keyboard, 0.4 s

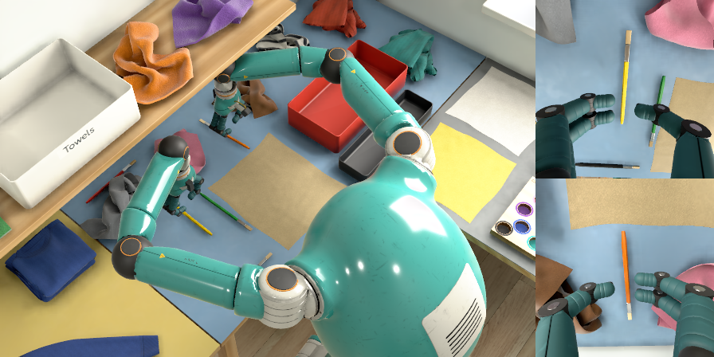R -167 1560 1270, 0 100 -1, -62 -1 -79, 24, tips 0 -21 130, 12 20 130, -12 20 130. L -276 1542 997, -1 100 0, 65 0 76, 23, tips 0 21 129, 12 -20 131, -12 -20 131. Base. Camera 1614, -3 82 57, 100 4 0

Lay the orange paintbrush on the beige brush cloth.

R> a6 f2 w4 L> a1 f2 w2 x1
